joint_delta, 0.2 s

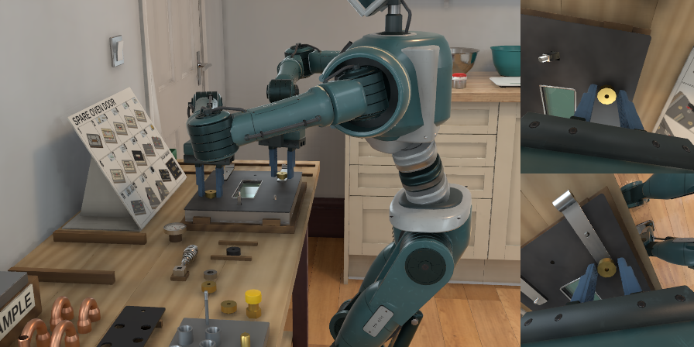R joints 89 22 -98 123 -96 83 -164, 306 -32 71, 1 0 -100, -100 9 -1, 34. L joints 76 40 -83 108 79 -91 164, 428 145 65, 1 0 -100, 99 11 1, 34. Torso joints 391. Base. Camera -225 1559 558, 33 -90 -28, -94 -34 -2

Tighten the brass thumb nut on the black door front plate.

R492502507501496506669483 L504501495500503504330485 B500500500
